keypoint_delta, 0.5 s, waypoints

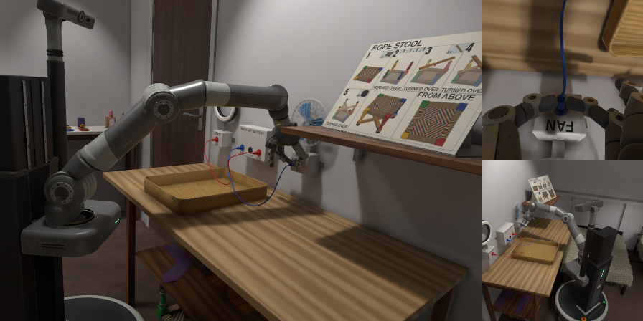R 225 270 1230, 37 89 27, -62 2 78, 12, tips 0 -21 159, 30 96 176, 0 15 161, -30 95 176. Base. Camera 439, 2 22 98, 100 -8 0

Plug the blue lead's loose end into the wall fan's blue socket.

R505501505481513478475512486t500499499i500528482m500503499r500529482 B500500500
